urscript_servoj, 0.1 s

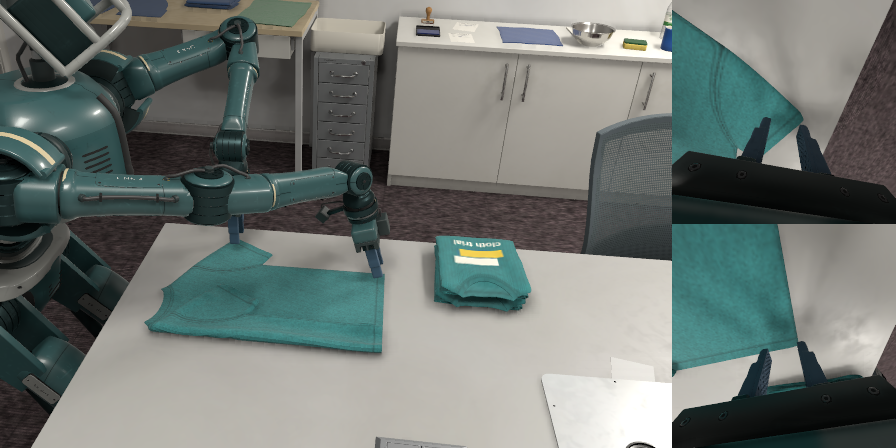R joints 83 -13 -95 27 -101 70 -136, 644 40 767, 29 0 -96, 1 100 0, 36. L joints 109 35 -126 128 -93 61 -93, 333 131 767, 1 0 -100, 2 100 0, 36. Torso joints 268. Base. Camera 609 -1132 1559, -4 86 -51, 100 7 3
servoj([1.4510, -0.2292, -1.6635, 0.4750, -1.7668, 1.2179, -2.3745]) # right
rq_move(172) # right
servoj([1.9096, 0.6099, -2.1949, 2.2303, -1.6160, 1.0697, -1.6157]) # left
rq_move(172) # left
set_torso([0.268])
set_base([0.000, 0.000, 0.0000])

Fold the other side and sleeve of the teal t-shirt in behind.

servoj([1.9094, 0.6111, -2.1949, 2.2262, -1.6141, 1.0700, -1.6212]) # left
